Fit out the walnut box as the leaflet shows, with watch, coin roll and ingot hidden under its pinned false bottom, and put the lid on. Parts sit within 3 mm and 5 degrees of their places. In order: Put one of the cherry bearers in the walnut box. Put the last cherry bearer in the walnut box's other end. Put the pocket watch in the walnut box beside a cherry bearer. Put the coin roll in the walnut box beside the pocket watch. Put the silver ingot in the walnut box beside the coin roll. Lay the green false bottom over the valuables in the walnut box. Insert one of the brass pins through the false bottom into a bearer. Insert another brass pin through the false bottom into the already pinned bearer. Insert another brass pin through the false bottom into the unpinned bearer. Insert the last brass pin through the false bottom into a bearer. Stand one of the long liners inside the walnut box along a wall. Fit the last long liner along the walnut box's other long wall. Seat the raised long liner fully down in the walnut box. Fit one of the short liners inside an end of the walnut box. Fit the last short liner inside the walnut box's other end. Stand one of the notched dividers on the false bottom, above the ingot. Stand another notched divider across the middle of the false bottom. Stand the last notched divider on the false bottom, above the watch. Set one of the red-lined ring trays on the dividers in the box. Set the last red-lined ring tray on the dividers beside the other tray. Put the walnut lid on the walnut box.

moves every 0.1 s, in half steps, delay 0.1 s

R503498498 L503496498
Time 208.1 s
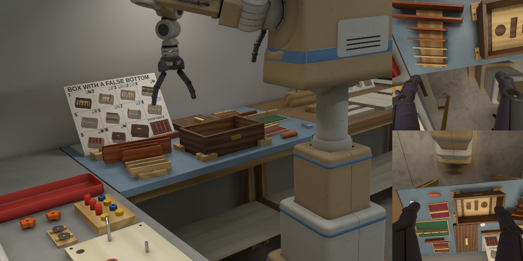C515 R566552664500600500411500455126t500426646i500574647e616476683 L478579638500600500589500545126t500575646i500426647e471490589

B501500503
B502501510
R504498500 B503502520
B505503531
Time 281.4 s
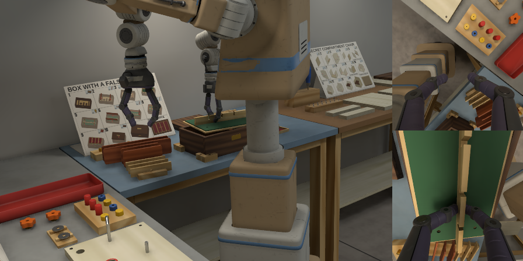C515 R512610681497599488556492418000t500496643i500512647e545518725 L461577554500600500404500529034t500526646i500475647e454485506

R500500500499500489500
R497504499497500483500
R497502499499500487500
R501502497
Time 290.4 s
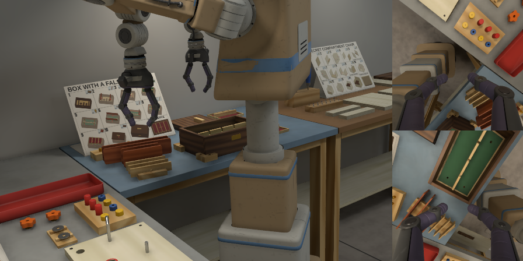C515 R500578668500600501587500451034t500475646i500525647e525484710 L460577557500600500405500531034t500526646i500475647e453485509

B498494460
B497493452
B497492446
B497491440
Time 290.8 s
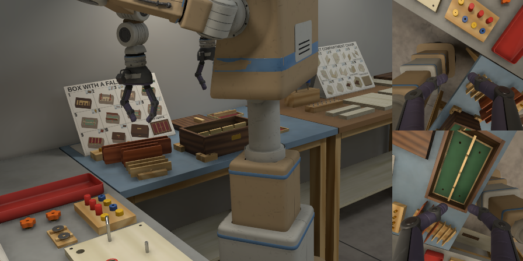C515 R514578677500600500580500440034t500475646i500525647e547484715 L459577572500600500410500544034t500526646i500475647e444485528

B497490434
B497489429
B496489427
B496488422
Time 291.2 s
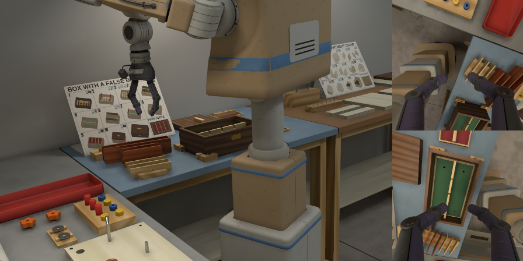C515 R533578685500600500568500427034t500475646i500525647e569484716 L460577591500600500419500559034t500526646i500475647e438485548

B496488419
B496488419
B496488420
B495487420
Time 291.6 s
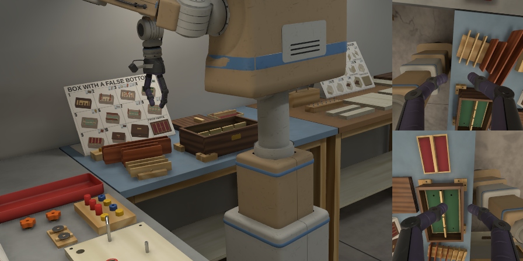C515 R564578690500600500545500411034t500475646i500525647e611484709 L469577620500600500438500579034t500526646i500475647e436485589

B495487420
B496488422
B496489426
B496490429
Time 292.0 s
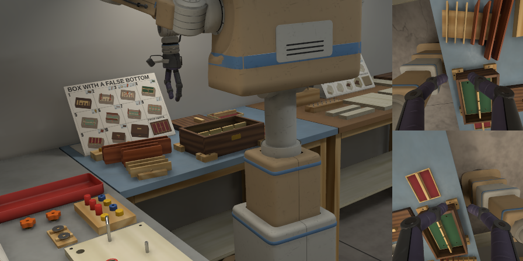C515 R592578688500600500523500403034t500475646i500525647e642484695 L482577642500600500459500591034t500526646i500475647e443485620

B497490433
B497491440
B497492446
B498492451
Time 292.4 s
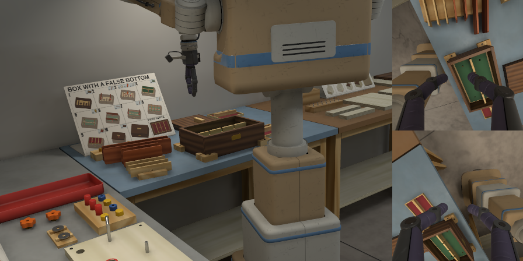C515 R611578682500600500505500400034t500475646i500525647e659484683 L495577656500600500476500597034t500526646i500475647e451485637

B498494460
B498495467
B499496475
B500498483
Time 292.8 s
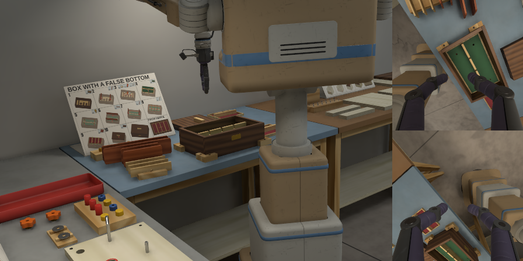C515 R626578675500600500491500400034t500475646i500525647e674484668 L507577665500600500489500599034t500526646i500475647e461485654

B500499491
hold
hold
hold
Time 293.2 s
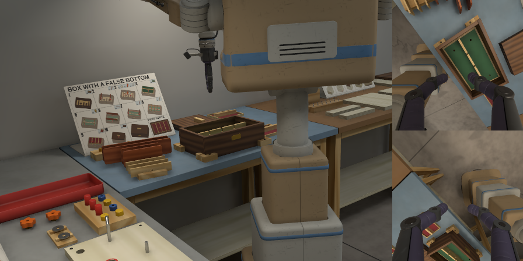C515 R628578673500600500489500401034t500475646i500525647e675484667 L509577667500600500492500600034t500526646i500475647e462485656

hold
L499498498t500498500i500502500
L487504501t500494500i500505500
L472514504499500503500i500505500
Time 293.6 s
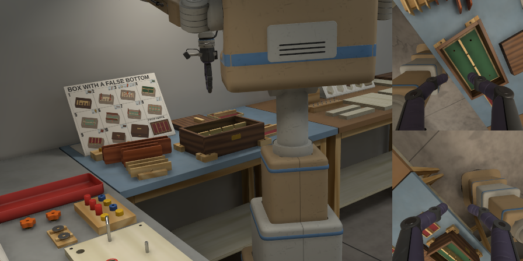C515 R628578673500600500489500401034t500475646i500525647e675484667 L509578667500600500492500600032t500525646i500476647e462486656

L449526511500500504500t500493498i500510497
L427536517500500504500t500498499i500502499
L413544517501500506500i500500501
L411546518499502507500t500502501
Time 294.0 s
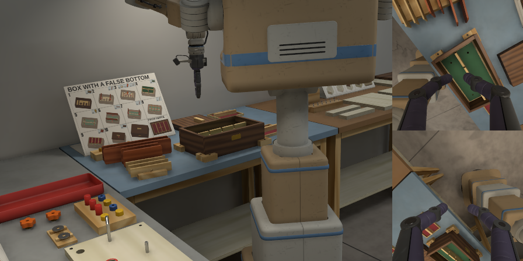C515 R628578673500600500489500401034t500475646i500525647e675484667 L496584670497600499492500600019t500518645i500483645e456490652

L411544521499502507500i500499501
L412544520502500508500e474524478
L411546518502500508500
L411544521502502508500
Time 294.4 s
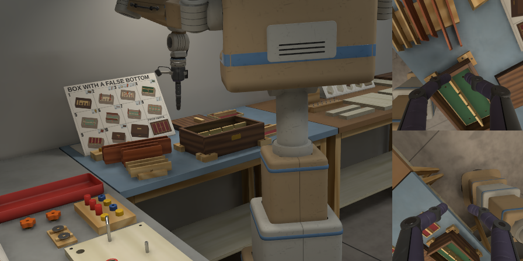C515 R628578673500600500489500401034t500475646i500525647e675484667 L474596676492600499492501600022t500520646i500481647e447499646

L411544521502502508500e481540483
L413544522502500508500
L412546520501500506500e492540493
L413544522501502506500e497538499
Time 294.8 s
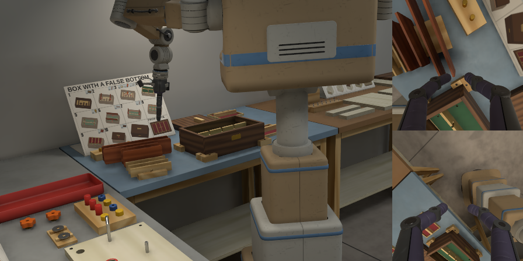C515 R628578673500600500489500401034t500475646i500525647e675484667 L454607681487599498493501600022t500520646i500481647e443507642

L413544522502502508500e502542503
L415544521502500508500e509540511
L418542522502500508500e516536516
L422538521502502508500
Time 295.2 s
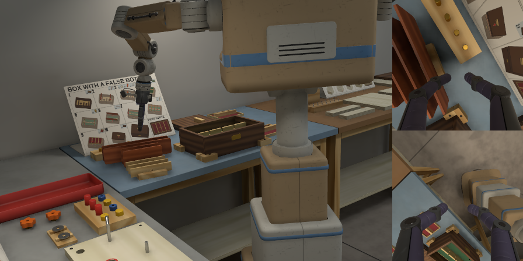C515 R628578673500600500489500401034t500475646i500525647e675484667 L434617686482598498493501600022t500520646i500481647e445515644

L444528516
L467516510502500503500
L487506505502500503500
hold
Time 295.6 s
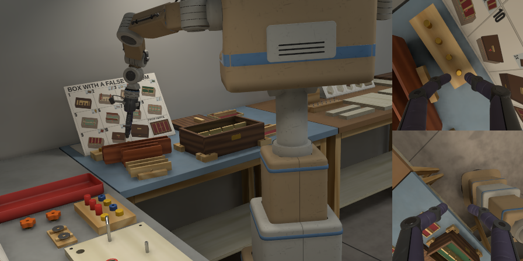C515 R628578673501600500489500401034t500475646i500525647e675484667 L425622688480598498494501600022t500520646i500481647e447519647

L503496501
hold
hold
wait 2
L505494497
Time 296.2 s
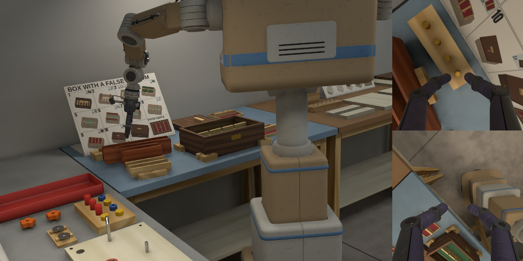C515 R628578673501600500489500401034t500475646i500525647e675484667 L425623688479598499494500600022t500520646i500481647e448520647

L508494498
hold
hold
hold
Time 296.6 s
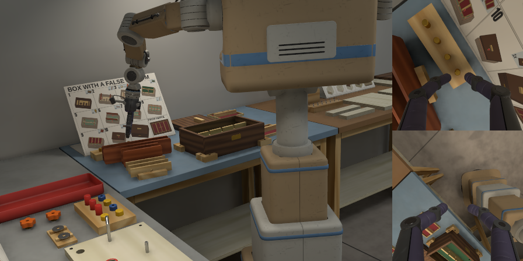C515 R628578673501600500489500401034t500475646i500525647e675484667 L426622689479598499494500600022t500520646i500481647e448520647

L502504496
L501514497
L501522497
L501526497
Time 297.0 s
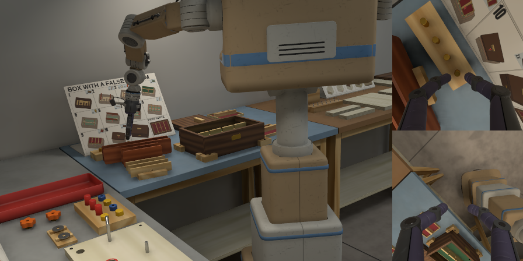C515 R628578673501600500489500401034t500475646i500525647e675484667 L426626688479598498494500600022t500520646i500481647e449522648

L502522499
L502516496
L502506496
hold
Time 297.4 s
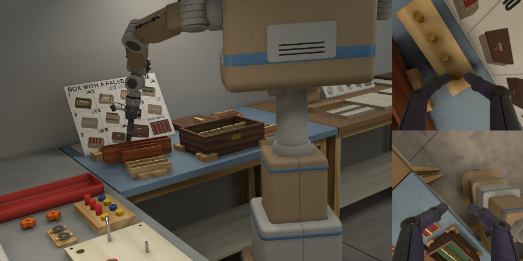C515 R628578673501600500489500401034t500475646i500525647e675484667 L425630688479598498494500600022t500520646i500481647e451525649

hold
Lt500495500i500506500
L501496497
Lt500494500i500506500
Lt500495500i500506500
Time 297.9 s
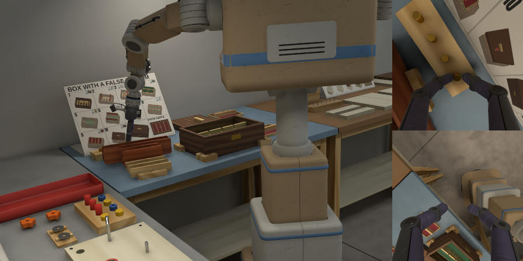C515 R628578673501600500489500401034t500475646i500525647e675484667 L425630688479598499494500600012t500515646i500486647e451525649

Lt500495500i500506500
L502494496t500496498i500506497
L502486496t500491495i500515492
L502478499t500485492i500523487
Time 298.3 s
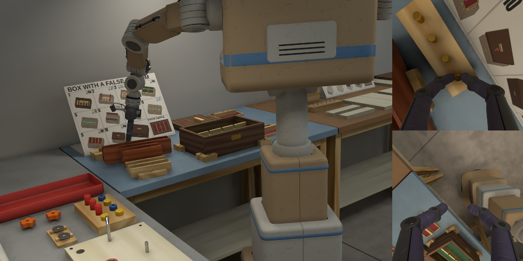C515 R628578673501600500489500401034t500475646i500525647e675484667 L425629688479598499494500600008t500513646i500488647e450525648

L502472499t500484492i500523488
L502464496
L509448495500498500500
L521436493502492499500
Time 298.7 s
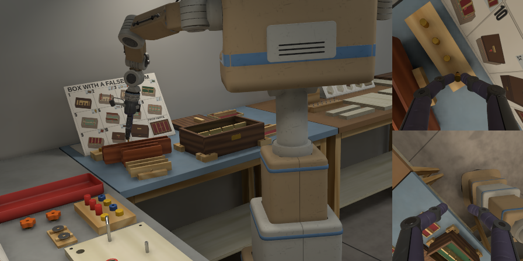C515 R628578673501600500489500401034t500475646i500525647e675484667 L426622688479598499494500600007t500512645i500489646e447519646

L548442484502476499500
L579460473501462497500
L595474469500456496500
L599482469500454496500e508494509
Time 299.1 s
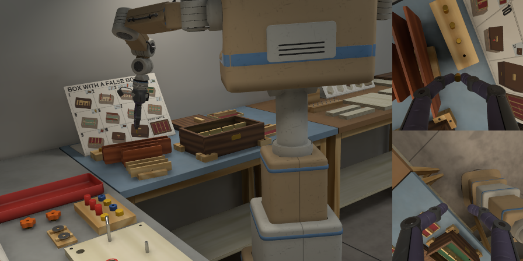C515 R628578673501600500489500401034t500475646i500525647e675484667 L440613684482598496470498595007t500512645i500489646e444514643

L601484468500452496500e514496520
L601484468498452497500e518500524
L603484467498452497500e523492528
L601484468498452497500e528484533
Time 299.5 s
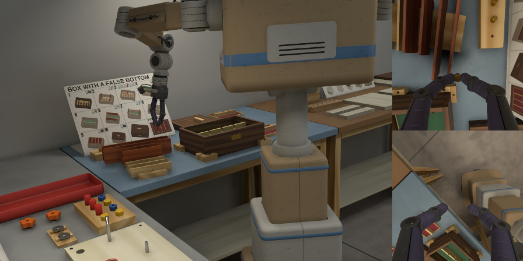C515 R628578673501600500489500401034t500475646i500525647e675484667 L462610677486599491439499579007t500512645i500489646e447512646

L601484468496452498500e535486542
L599486469496452500500e542484541
L603484467496452500500e545488543
L603486467496452500500e550488543
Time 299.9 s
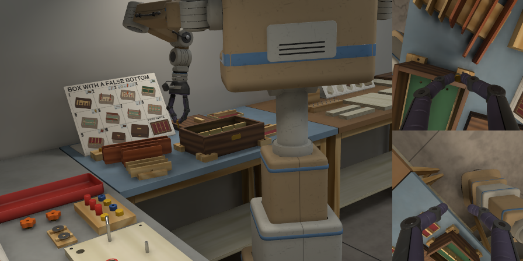C515 R628578673500600500489500401034t500475646i500525647e675484667 L483607670490598485415499552007t500512645i500489646e454509655

L601492468496452500500e552496539
L597500468496454500500
L576532475496464500500
L548562484497478499500
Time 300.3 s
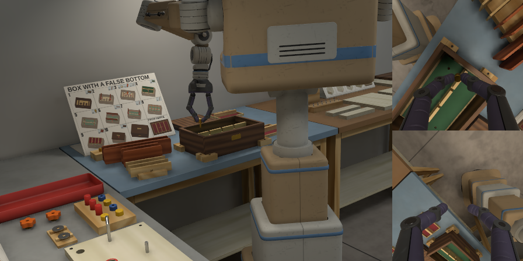C515 R628578673500600500489500401034t500475646i500525647e675485667 L501607665494598481403499526007t500512645i500489646e463509661

L522560490499488498500
L506540494
L499518498
L499504498
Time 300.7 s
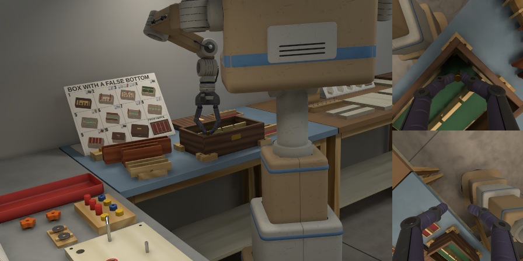C515 R628578673500600500489500401034t500475646i500525647e675484667 L506618664496598479402500518007t500512645i500489646e468519663

hold
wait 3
L499498498
L498498497
L498498497
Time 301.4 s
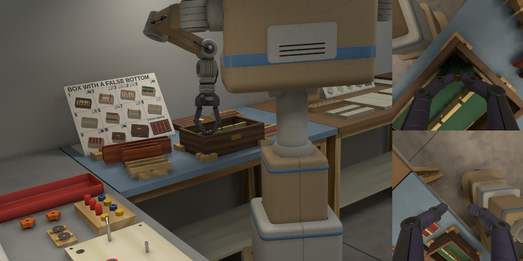C515 R628578673500600500489500401034t500475646i500525647e675484667 L505619664496598480402500518007t500512645i500489646e467519663

hold
hold
L501500497
L501504497499500498500
L500508496
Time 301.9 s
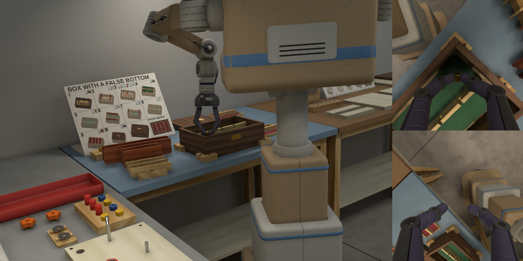C515 R628578673500600500489500401034t500475646i500525647e675484667 L505619663496598480402500518007t500512645i500489646e467520663

L498508497
L499508498502500499500
L502506499
L501506497
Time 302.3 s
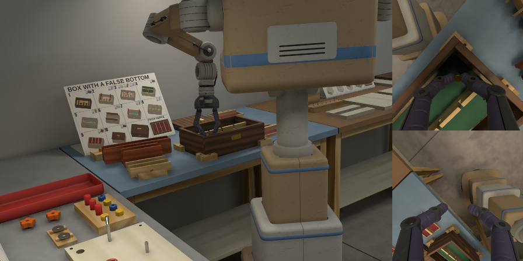C515 R628578673500600500489500401034t500475646i500525647e675484667 L505622663497598480402501518007t500512645i500489646e467521662

L501508497
L501508497
L499508498
L499506498
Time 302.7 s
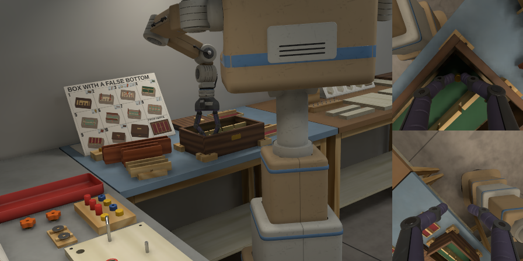C515 R628578673500600500489500401034t500475646i500525647e675484667 L505624663497598480402501518007t500512645i500489646e468522662

L501506497
L501506497
hold
hold
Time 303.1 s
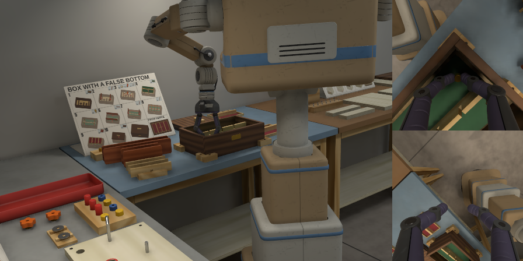C515 R628578673500600500489500401034t500475646i500525647e675484667 L505625663497598480402501518007t500512645i500489646e468524662

L499498498
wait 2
L501498497
Lt500490496i500515493
Lt500498499i500504499
Lt500502500i500499500
Lt500503500i500497500
Lt500504500i500496500
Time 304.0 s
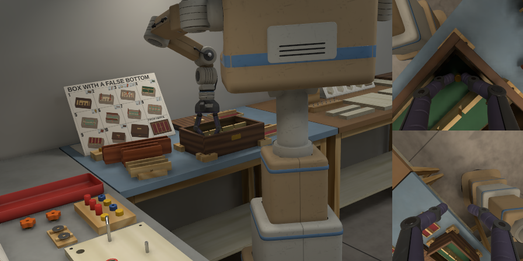C515 R628578673500600500489500401034t500475646i500525647e675484667 L505625663497598480402501518010t500514646i500487646e468524662

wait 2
Li500498500
L499494498i500498500
L499486498t500501500
L499472498
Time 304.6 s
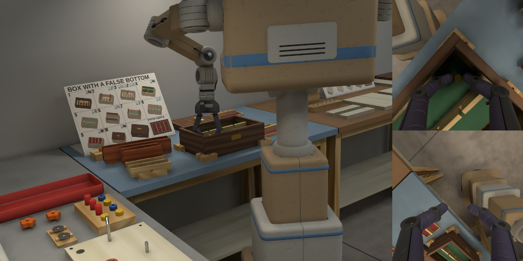C515 R628578673500600500489500401034t500475646i500525647e675484667 L505625663497598480402501518017t500517645i500484646e468523662

L496448498i500499500
L482436497501494502500
L446448494506484506500
L416470490509476508500
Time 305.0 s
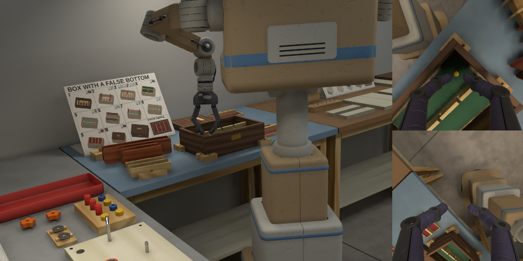C515 R628578673500600500489500401034t500475646i500525647e675484667 L502614663497598481401500515019t500518645i500482646e461516659

L400488490512470509500t500501501
L395502493512468509500e436488440
L395508498512466509500
L397508506514466508500
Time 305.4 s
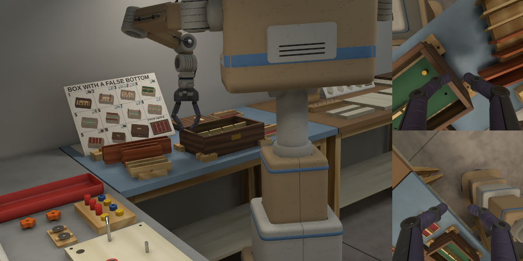C515 R628578673500600500489500401034t500475646i500525647e675484667 L480613662494599489401493492020t500519646i500482646e446513645

L401508508514468508500
L399506512514468508500
L402506517515468505500
L401506524516466504500
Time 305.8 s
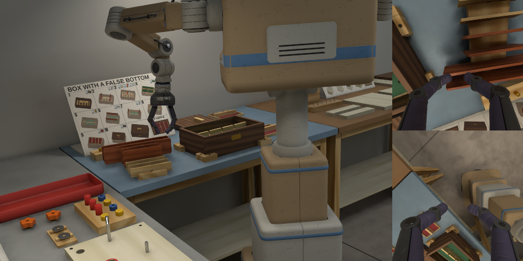C515 R628578673500600500489500401034t500475646i500525647e675484667 L457615666491600497406491466020t500519646i500482646e437514632

L406506528517468506500
L406506533517468506500
L407506539516468504500
L411506542515468503500e505502513
